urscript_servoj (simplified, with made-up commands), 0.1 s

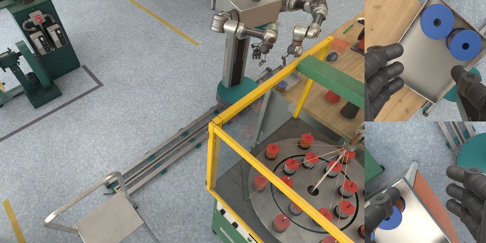R joints 127 36 -120 104 -64 89 69, 461 -203 1044, -8 -17 -98, -98 21 4, 54, tips 0 -39 145, 23 32 146, 0 32 146, -23 32 146. L joints 115 1 -109 56 -63 82 -79, 618 -60 1074, 12 -6 -99, -64 -76 -3, 55, tips 0 40 145, 23 -33 147, 0 -33 147, -23 -33 147. Torso joints 632. Base. Camera 1645 -1191 2277, -58 19 -79, 38 92 -5
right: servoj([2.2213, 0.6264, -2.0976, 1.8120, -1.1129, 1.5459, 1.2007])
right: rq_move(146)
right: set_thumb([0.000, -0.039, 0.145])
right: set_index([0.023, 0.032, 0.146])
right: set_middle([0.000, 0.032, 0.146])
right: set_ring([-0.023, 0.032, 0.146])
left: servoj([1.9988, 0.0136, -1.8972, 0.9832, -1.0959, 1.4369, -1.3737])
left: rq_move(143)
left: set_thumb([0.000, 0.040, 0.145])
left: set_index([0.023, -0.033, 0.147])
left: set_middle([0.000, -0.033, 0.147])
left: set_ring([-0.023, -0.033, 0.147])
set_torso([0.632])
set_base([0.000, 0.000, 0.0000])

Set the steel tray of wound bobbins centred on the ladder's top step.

right: servoj([2.1870, 0.5679, -2.0782, 1.7944, -1.1252, 1.5306, 1.1572])
right: rq_move(162)
right: set_thumb([0.000, -0.032, 0.145])
right: set_index([0.023, 0.029, 0.146])
right: set_middle([0.000, 0.029, 0.146])
right: set_ring([-0.023, 0.029, 0.146])
left: servoj([1.9671, 0.0344, -1.8920, 0.9951, -1.1254, 1.3997, -1.4839])
left: rq_move(152)
left: set_thumb([0.000, 0.035, 0.145])
